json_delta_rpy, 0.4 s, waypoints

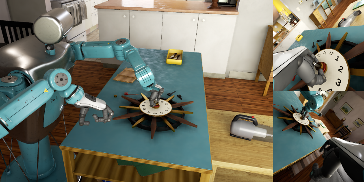R 500 -263 163, 0 0 -100, 91 42 0, 28, tips 16 17 107, 17 77 107, 6 44 74. L 665 100 57, 0 0 -100, -28 -96 0, 12, tips 17 -27 107, 17 -65 108, 6 -44 69. Base. Camera 772 -893 655, -18 87 -47, 98 21 1

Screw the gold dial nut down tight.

{"right": {"thumb": {"thumb_x": -0.1, "thumb_y": 0.0, "thumb_z": -0.1}, "index": {"index_x": 0.0, "index_y": 0.0, "index_z": -0.1}, "middle": {"middle_x": 0.0, "middle_y": 0.1, "middle_z": -0.3}}, "left": {"position": {"x": 1.7, "y": 0.4, "z": -0.3}, "rotation": {"roll": 0.0, "pitch": 0.0, "yaw": -33.1}, "grip": 0.10, "thumb": {"thumb_x": -0.3, "thumb_y": -1.0, "thumb_z": -1.1}, "index": {"index_x": 1.1, "index_y": 3.9, "index_z": -1.5}, "middle": {"middle_x": 0.0, "middle_y": 0.0, "middle_z": -1.9}}}
